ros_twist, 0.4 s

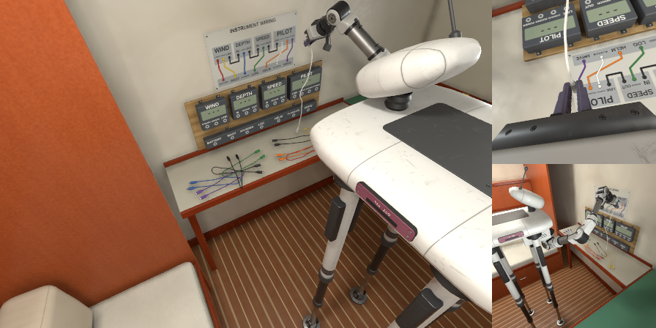R 818 -204 1281, 76 1 -65, -1 100 1, 11. Base. Camera -188 524 1705, 69 -24 -68, -42 -90 -11

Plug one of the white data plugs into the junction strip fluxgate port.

twist: {linear: {x: -0.001, y: -0.001, z: 0.004}, angular: {x: 0.00, y: 0.00, z: 0.00}}
gripper: {position: 0.000}
cmd_vel: {linear: {x: 0.000, y: 0.000}, angular: {z: 0.000}}
